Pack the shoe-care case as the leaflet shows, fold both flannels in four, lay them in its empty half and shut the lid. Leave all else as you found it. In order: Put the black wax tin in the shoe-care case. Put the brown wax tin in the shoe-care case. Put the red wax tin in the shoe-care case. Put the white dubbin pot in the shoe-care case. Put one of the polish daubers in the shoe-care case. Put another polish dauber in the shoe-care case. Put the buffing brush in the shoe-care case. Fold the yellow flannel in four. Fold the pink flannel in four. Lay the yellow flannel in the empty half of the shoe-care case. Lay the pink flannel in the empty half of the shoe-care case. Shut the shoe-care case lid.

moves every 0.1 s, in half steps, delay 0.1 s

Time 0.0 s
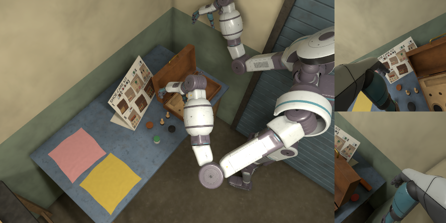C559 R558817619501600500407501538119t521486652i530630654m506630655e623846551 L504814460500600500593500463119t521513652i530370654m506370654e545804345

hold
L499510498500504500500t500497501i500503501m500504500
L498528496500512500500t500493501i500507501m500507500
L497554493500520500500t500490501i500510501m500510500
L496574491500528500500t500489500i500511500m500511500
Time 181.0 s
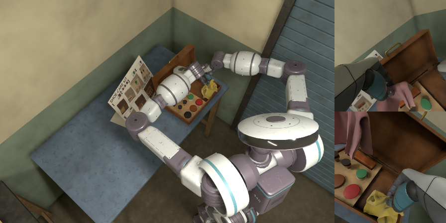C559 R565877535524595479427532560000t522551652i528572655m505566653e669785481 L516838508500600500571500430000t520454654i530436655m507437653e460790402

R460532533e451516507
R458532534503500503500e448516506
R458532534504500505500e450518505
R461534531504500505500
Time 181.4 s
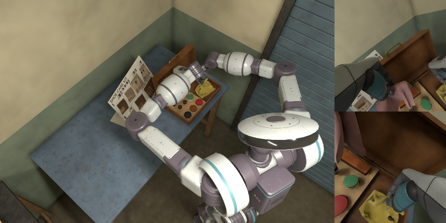C559 R555884544522596481426529561000t522551652i528572655m505566653e658789483 L515838508500600500571500430000t520454654i530436655m507437653e460789401

R465532529
R470526525503500503500
R477524517
R491518509
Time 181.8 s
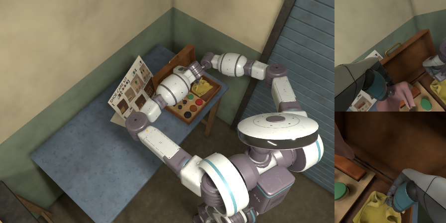C559 R548891549520596483425526561000t522551652i528572655m505566653e648794483 L515838508500600500571500430000t520454654i530436655m507437653e460790402

hold
hold
hold
hold
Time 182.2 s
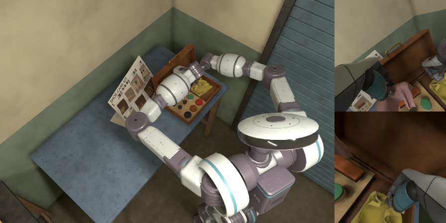C559 R547892550520597483425526561000t522551652i528572655m505566653e646795483 L515838508500600500571500430000t520454654i530436655m507437653e460790402

hold
hold
hold
hold
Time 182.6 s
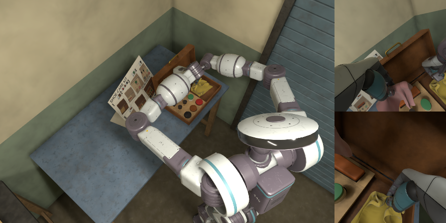C559 R547892550520597483425526561000t522551652i528572655m505566653e646795483 L515838508500600500571500430000t520454654i530436655m507437653e460790401

hold
hold
Rt502516493i501485494m501498499
Rt500499499i502498498m500507501
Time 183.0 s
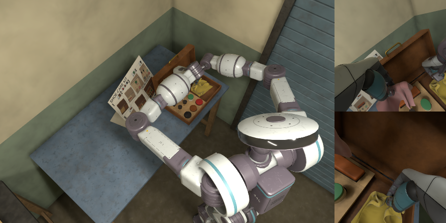C559 R547892550520597483425526561000t522551652i528572655m505566653e646795483 L515838508500600500571500430000t520454654i530436655m507437653e460790402

Rt499487502i502506500m500513502
Rt498485502i501508500m500511501
R498500501t499485502i500509501m500513502
Rt500494501i500504501m500511502
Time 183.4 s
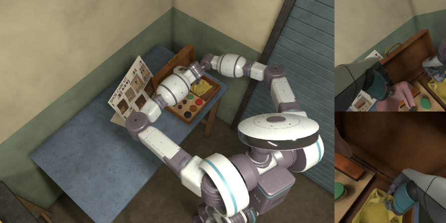C559 R548892550519597484425525562015t521540653i530577654m506574653e646795483 L516838508500600500571500430000t520454654i530436655m507437653e460790402

Rt500499500i500501500m500511502
R496502502500500500500i500499500m500510502
R497494503504500505500m500509502
R495486504509500509500
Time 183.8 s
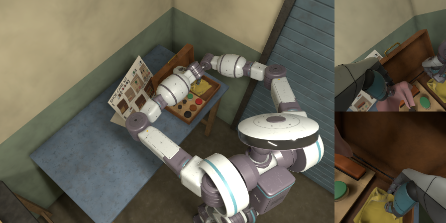C559 R548892550519597484425525562023t521536653i530580655m506580654e646795483 L515838508500600500571500430000t520454654i530436655m507437653e460790401

R497480503509500511500
R498478501510500513500m500502501
R504466498511500515500m500496500
R506454495511500515500m500494499e550480495
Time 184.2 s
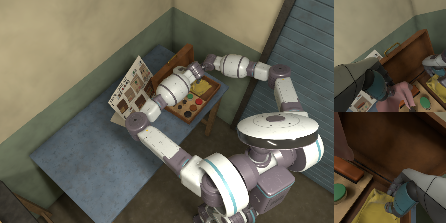C559 R546888551510599492424513563026t521536653i530579655m506586656e652795482 L515838508500600500571499430000t520454654i530436655m507437653e459790401

R515444489510500513500m500494499
R519442485507500510500
R524450480503500507500
R520456482502500505500
